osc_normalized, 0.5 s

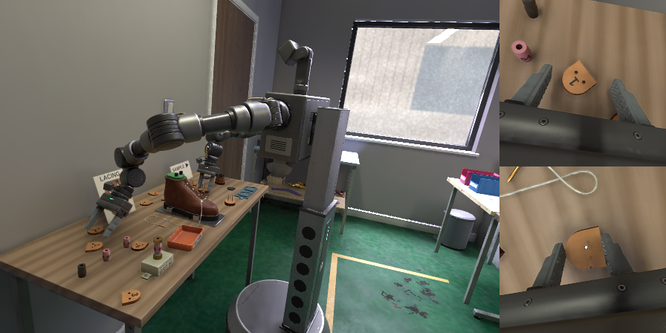R 461 124 41, -3 34 -94, 100 10 0, 49. L 421 722 57, -5 69 -72, 100 7 0, 79. Base. Camera -401 1191 544, 47 -84 -26, -85 -51 9

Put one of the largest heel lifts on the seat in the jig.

[-0.168, -0.311, 0.094, 0.002, -0.009, -0.506, 0.29, 0.000, 0.000, 0.000, 0.000, 0.000, 0.000, -0.44, 0.000, 0.000, 0.000]
